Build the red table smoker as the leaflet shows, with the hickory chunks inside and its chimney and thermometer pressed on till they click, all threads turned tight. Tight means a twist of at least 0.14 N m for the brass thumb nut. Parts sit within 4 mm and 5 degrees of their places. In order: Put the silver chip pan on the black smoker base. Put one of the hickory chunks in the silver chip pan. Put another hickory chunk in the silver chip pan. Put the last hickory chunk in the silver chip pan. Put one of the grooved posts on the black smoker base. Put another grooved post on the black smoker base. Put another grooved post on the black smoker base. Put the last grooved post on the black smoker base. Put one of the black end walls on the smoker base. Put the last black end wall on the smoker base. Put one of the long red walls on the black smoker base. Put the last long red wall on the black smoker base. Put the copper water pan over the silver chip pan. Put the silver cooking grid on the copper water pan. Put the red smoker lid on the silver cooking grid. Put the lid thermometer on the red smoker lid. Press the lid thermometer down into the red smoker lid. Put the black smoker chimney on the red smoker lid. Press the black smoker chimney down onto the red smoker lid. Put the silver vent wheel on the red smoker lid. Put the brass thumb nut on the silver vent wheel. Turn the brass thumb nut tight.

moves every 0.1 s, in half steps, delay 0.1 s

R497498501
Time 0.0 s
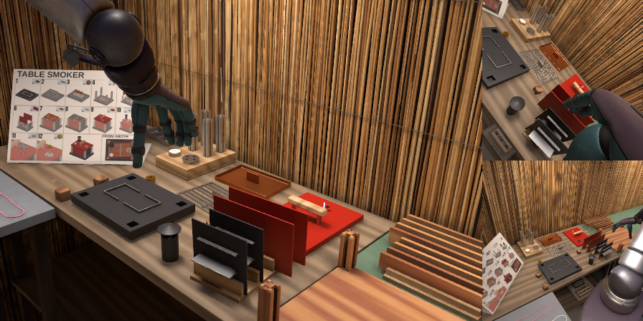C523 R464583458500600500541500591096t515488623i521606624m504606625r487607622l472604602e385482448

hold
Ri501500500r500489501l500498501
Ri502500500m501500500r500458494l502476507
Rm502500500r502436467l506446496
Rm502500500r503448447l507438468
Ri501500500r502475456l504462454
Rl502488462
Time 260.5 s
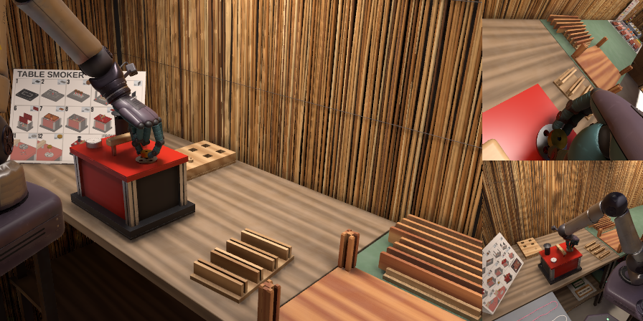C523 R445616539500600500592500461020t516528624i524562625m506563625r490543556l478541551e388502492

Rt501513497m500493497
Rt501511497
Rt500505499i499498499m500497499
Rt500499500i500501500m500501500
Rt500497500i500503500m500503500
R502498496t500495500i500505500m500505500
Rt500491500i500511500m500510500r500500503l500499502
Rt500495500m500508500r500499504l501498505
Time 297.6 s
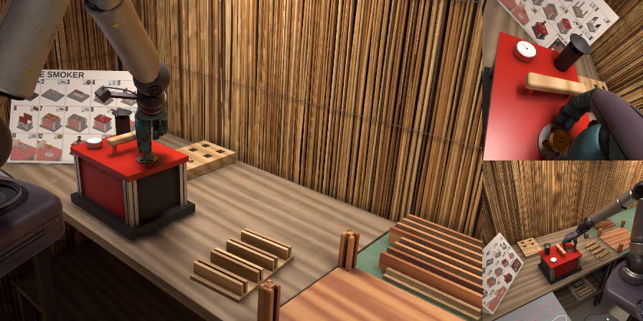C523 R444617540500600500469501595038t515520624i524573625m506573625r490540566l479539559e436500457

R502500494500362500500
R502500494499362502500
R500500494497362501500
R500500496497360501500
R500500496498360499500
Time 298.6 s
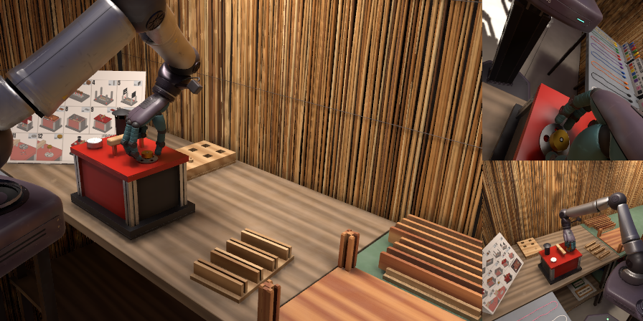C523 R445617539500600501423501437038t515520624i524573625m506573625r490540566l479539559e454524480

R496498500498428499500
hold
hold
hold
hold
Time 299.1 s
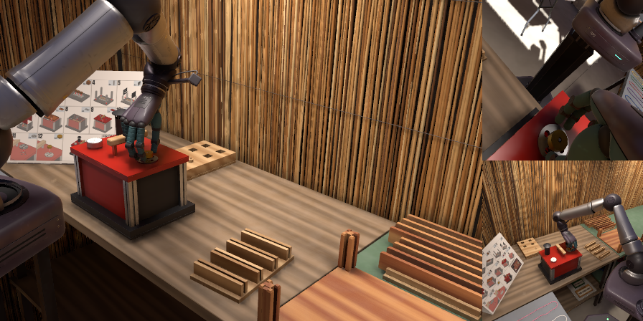C523 R445617539500600500454500411038t515520624i524573625m506573625r490540566l479539559e451526487

Rt500505500i500495500m500496500
hold
Ri500495500m500496500
Rt499504500i500495500m501496500
Rt499504500i500495500m501496500
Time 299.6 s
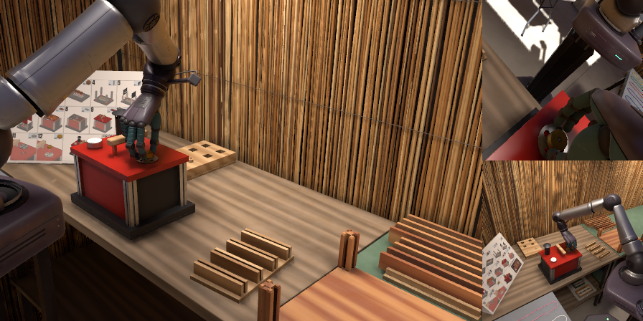C523 R445617539500600500455500411029t516524624i524568625m506569625r490540566l479539559e451526487

Rt500499500i500495500m500496500
Ri500495500m500495500
Rt500498500i500495500m500495500
Ri500495500m500495500
Rt500501500i499498500m499500500
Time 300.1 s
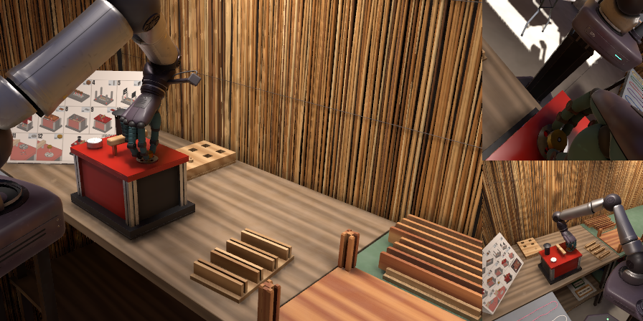C523 R445617539500600500455500411023t515524624i524561626m507562625r490540566l479539559e451526487

Rt500507499i499498499m500498499
Rt501512497i499496498m500497498r500500497l501501498
R498500499500510500500i499495498m500495498
R498498499500548500500r500500497l501500497
R499498497500590500500t500510498i499493498m500494498r500500497l500500498
R499498497502622501500l500500498
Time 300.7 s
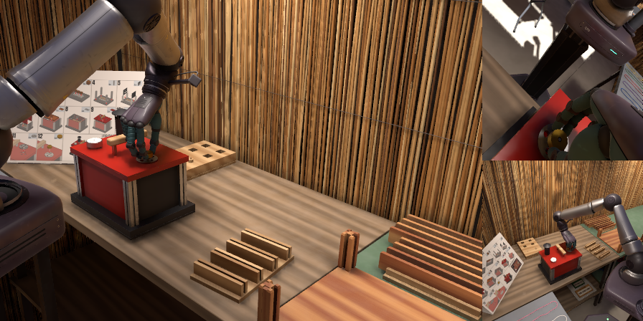C523 R444617539500600500443500418020t515526624i524560625m506562625r490540563l479539557e451526486

R501498498502636501500t500511498r500500497l500500498
R500498500501642503500t501512498r500500497l500501498
R500498500499642502500t502513497m499493497l500501498
R500498500499644502500t503515497i498493498m499492497r500501498l500501498
R500500500500644500500l500501498
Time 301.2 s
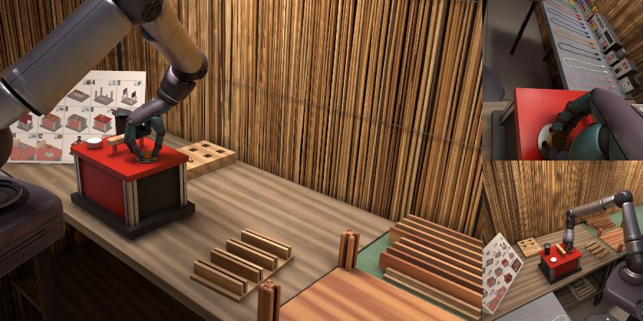C523 R444617539500600500400500497019t514526624i524559625m506562625r491540559l479541553e454520473

R500500500502644501500r499501498l500501498
R501500498502644501500
R503500499503644499500
R503500497501642498500r500502499
R502500496501642498500
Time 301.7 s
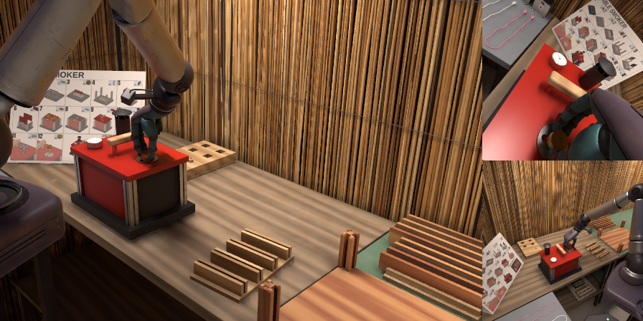C523 R444617540500600500444500583019t514526625i524559625m506562625r490541557l478542551e446507458

R502500494500638500500
R502500494501624498500
R500500494501608498500
R500500496501592498500e393468555
R500498496501566498500
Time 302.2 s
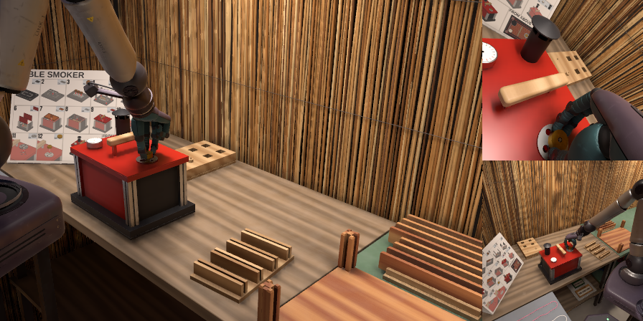C523 R445617540499600500528501596019t514526625i524560626m506562625r490543556l478542551e427496460

R500500496501538498500
R500500496
hold
hold
hold
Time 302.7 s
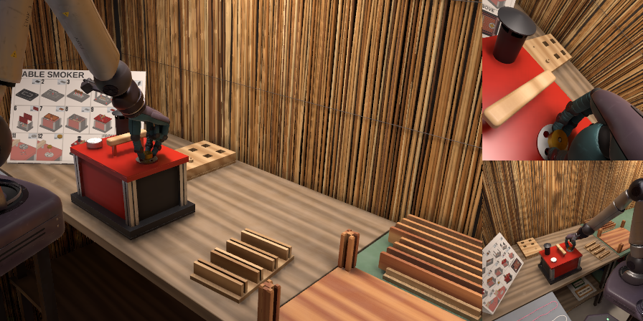C523 R445617540500600500549500587019t515527625i524560626m506562625r490543556l478542551e417493465

Rt503517495i499491497m500491496
R499500497500502500500t504527491i498486495m499486494
R501500498500514500500t504530489i497485494m499485493
R501500498500528500500t504531488i496483493m499483492
R501498498500538500500t504531488
R499498497500542500500e471500518
R499498497500544500500
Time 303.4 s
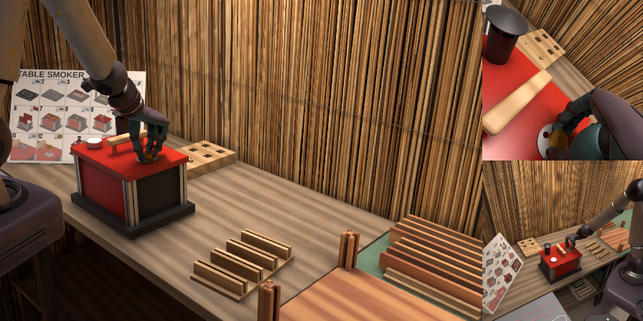C523 R445617540500600500559500581018t515528624i523559625m506561625r490543556l478542551e412493468

R502500496500544500500
R500500496500544500500
R500500496500544500500
R500500496500544500500
R499500497500544500500
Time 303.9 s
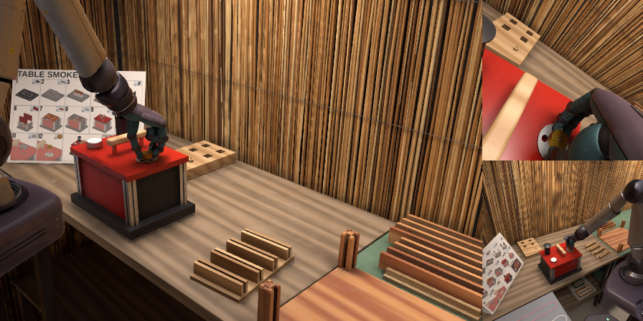C523 R445617540500600500581500559018t515528624i523559625m506561625r490543556l478542551e410494471

R499500497500544500500
R499500497500544500500
R499500497500544500500
R499500497500544500500
R499500497500544500500t503531488
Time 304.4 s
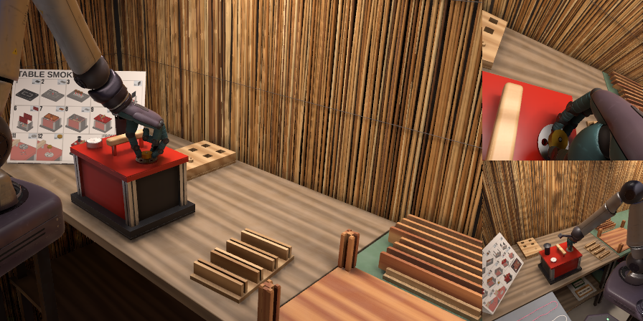C523 R445617540500600500595500531018t515528624i523559625m506561625r490543556l478542551e410495475

R499500497500544500500
R499498497500544500500
R499500497500544500500
R499500497499544502500
R499500497499544502500
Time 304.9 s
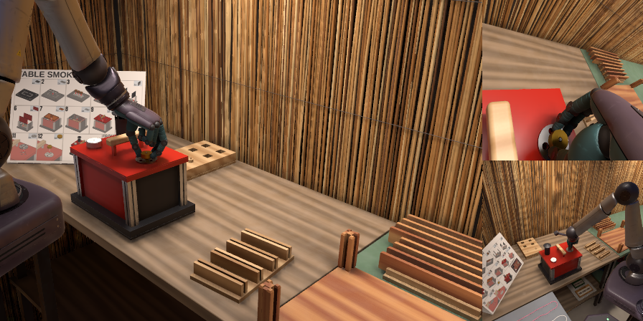C523 R445617539500600500600500501018t515528624i523559625m506562625r490543556l478542551e410497480

R499500497500544500500
R499500497500544500500
R499500497500544500500
R499498497500544500500
R499500497500544500500
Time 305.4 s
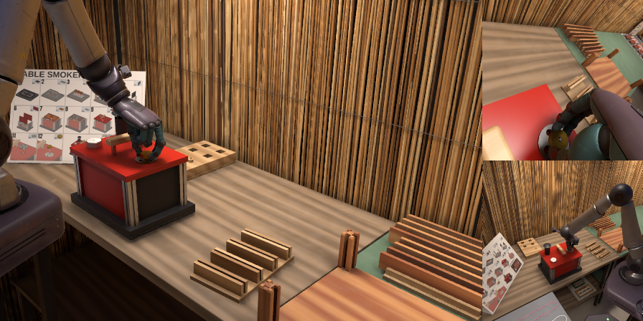C523 R445617539500600500596500471018t515528624i523559625m506562625r490543556l478542551e411500485

R501500498500544500500
R501500498500544500500
R501500498500544500500
R499500497500546500500
R499500497500546500500
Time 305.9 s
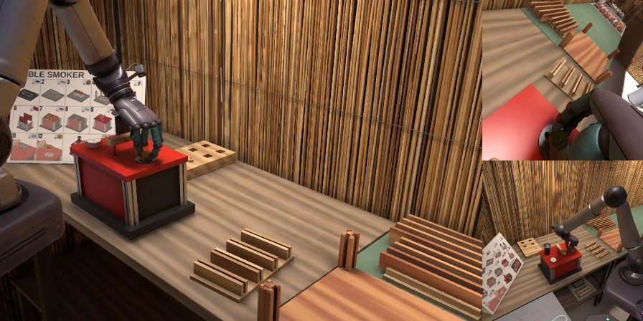C523 R445617539500600500582500443018t513528624i523559625m506562625r490543556l478542551e413503490

R499500497500546500500e503518523
R499500497499544502500
R499498497501544503500
R499498497502544501500
R500500496500544500500t511530489m499481492
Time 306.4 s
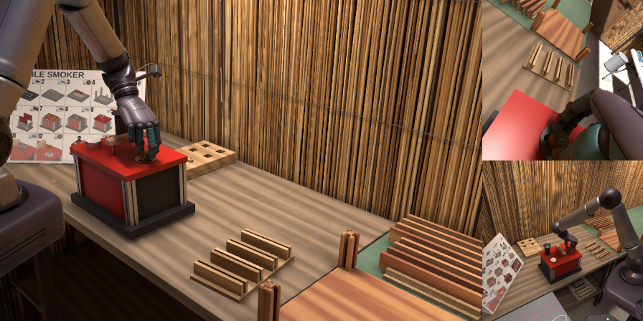C523 R445617539500600500561500421017t509528624i524558625m506562626r490543556l478542551e414507495

R499500497500542500500
R499500497500532500500t513530488i497485494m500481491
hold
Rt514530488
hold
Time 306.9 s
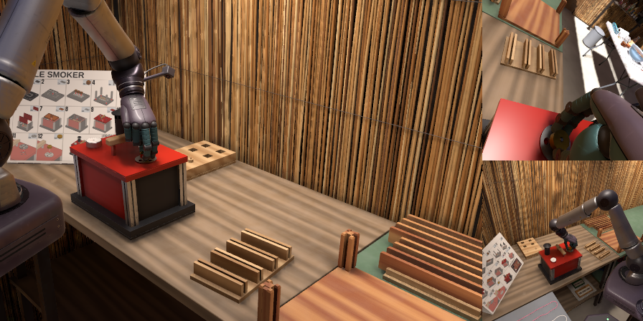C523 R445617539500600500539499408016t508529624i524558625m506562626r490543556l478542551e416510497

Rt515531489
hold
Rt508516496i498492497m499490496
Rt499500500i500499500m500499500
Rt500498500i500502500m500502500
Rt500496500i500505500m500504500
Rt503491499i501514499m500510499r500499502l500499501
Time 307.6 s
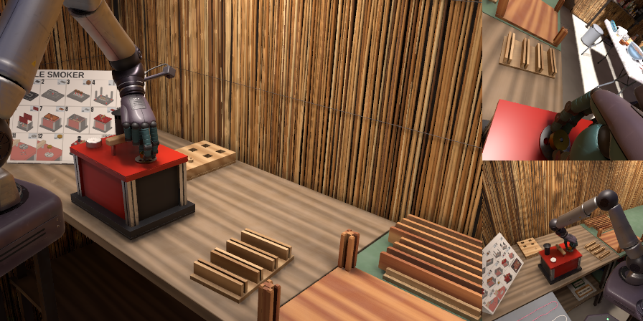C523 R445617539500600500538500408020t508526624i526559625m507565626r490543556l478542551e416510497

Rt505491500i499516499m500511499r500497503l500498504
Rt505496500i498513499m500507499r500498506l500499503
Rt504500501i498504501m499502500r500499504l501499505
Ri499499501m499499500r500500503
Rr500500502l501499504
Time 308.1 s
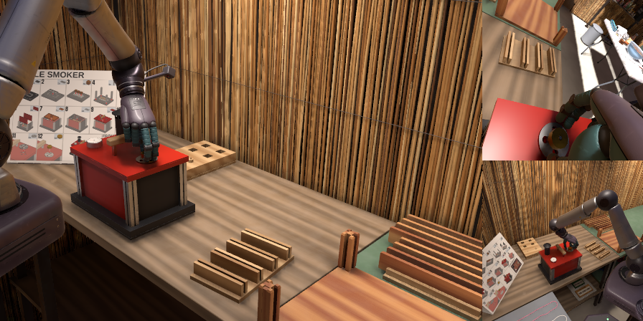C523 R445617539500600500538500408041t514519624i524576625m506575625r490540562l478540556e416510497

R501498498500476500500m500499500r500500502
R501498498500436500500r500500502l500500502
R501498498500396500500r500500502
R499496497500372500500r500500502e470450442
R501496498500362500500
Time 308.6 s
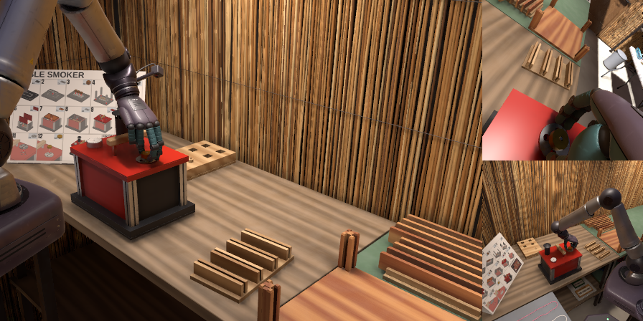C523 R445617539500600500568500427039t514520624i524574625m506573625r490540565l479539559e414507494

R498498499500360500500
R498498499500360500500
R498498499500360500500
R497500497500382500500
R496500494500424500500
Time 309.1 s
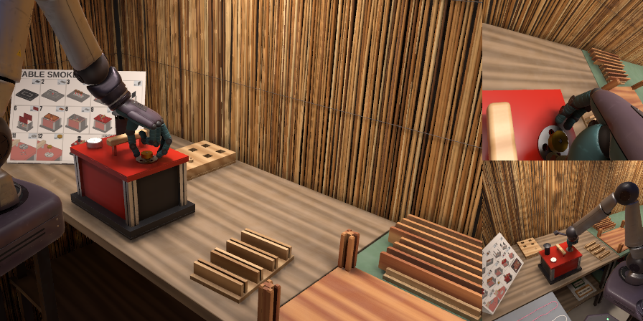C523 R445617540500600500599500515039t514520624i524574625m506573625r490540566l479539559e410497480

R496500494
hold
hold
hold
Rt501505500i500495500m500495500
hold
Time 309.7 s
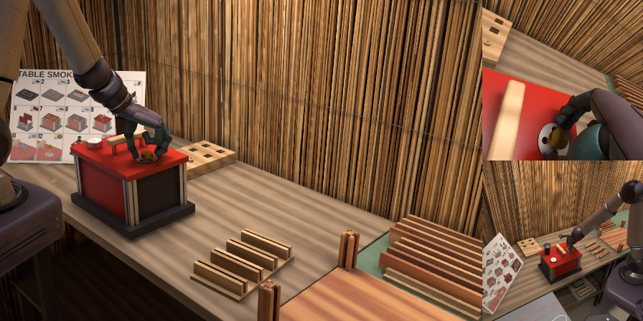C523 R445617540500600500592500538039t514520624i524574625m506573625r490540566l479539559e410495474

Rt501505500i500495500m500495500
Rt500504500i500495500m500495500
Rt500504500i500495500m500495500
Rt500504500i500495500m500495500
Rt500499500i500494500m500495500
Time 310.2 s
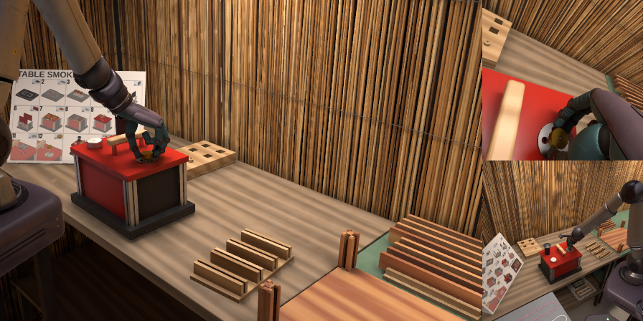C523 R445617540500600500593500538025t515526625i524566626m506565625r490540566l479539559e410495474

Ri500494500m500499500
Rt500508498i499497499m500497499
Rt502522494i499494497m500493497r500501498l500500498
Rt503531490i498490496m499489495r500500497
Rt502523493i498490497m499491496l501500497
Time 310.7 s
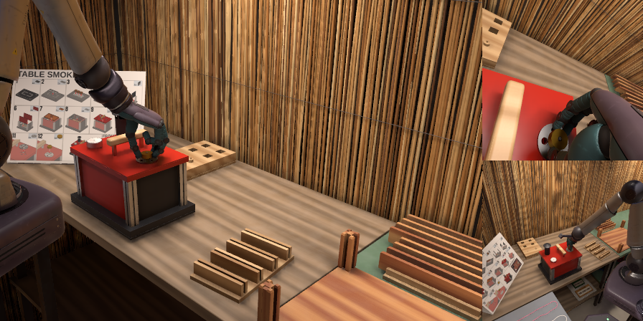C523 R445617540500600500593500538021t515527624i524563626m506563625r490540565l479539559e410495474

R501498498500502500500t503523492i498489496m499489495r500500497
R501498498500514500500i498488496m500489495r500500497l501501498
R501498498500528500500t503524492l501500498
R502498496500538500500i498488496r500500497l500500498
R502498496500544500500t504528490i498487495m500487494l500500498
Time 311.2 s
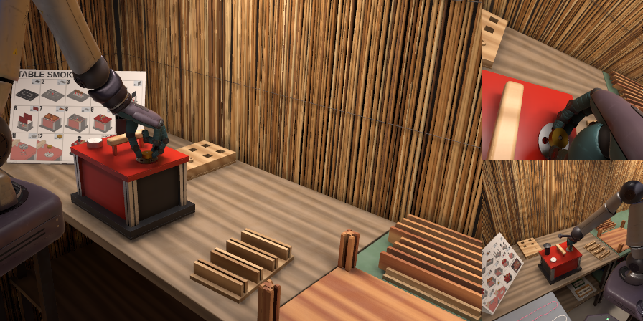C523 R445617540500600500595500532019t514528624i524562625m506563625r490540561l479540555e410495475

R502498496500546500500t506531488i498486495m499485493r500501497l500500498
R502498496500546500500m499484493l500501498
R502498496500546500500t506523492i498491497m499487495l500501498
R500498496500546500500t506524491m500486494r499501498
R500498496500546500500t507528490i498491497m499485493l500501499
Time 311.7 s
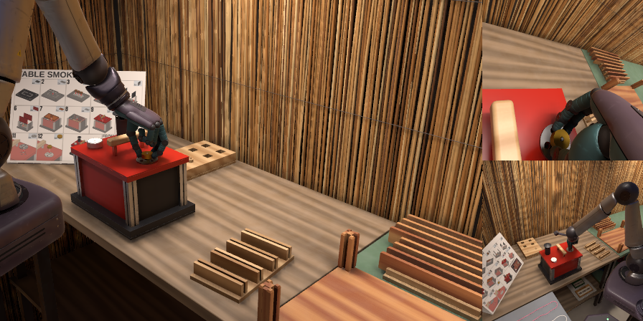C523 R445617540500600500600500502017t512529624i524559624m506564625r491541557l479541552e410497480

R500498496500546500500t508530488i498490496m499483492r499501499
R502498496500538500500t510530488m498482491r500502499
R502498496500528500500m499481491
R500498496500522500500t512530488
R500498496500518500500
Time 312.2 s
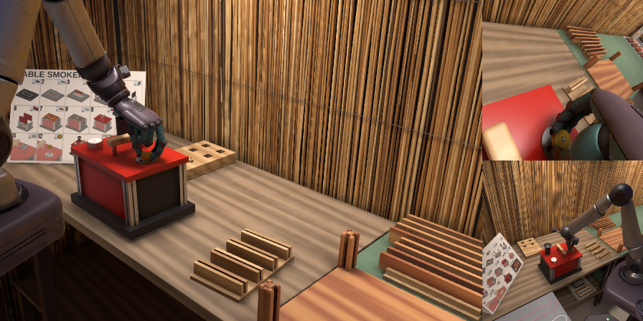C523 R445617540500600500597500474016t510530624i524558624m506565626r490543556l478542551e411500485

R500498496500518500500
R502498496500516500500
R500498496500516500500t513530488m497480491
R500498496500516500500
R500498496502516501500t514530488
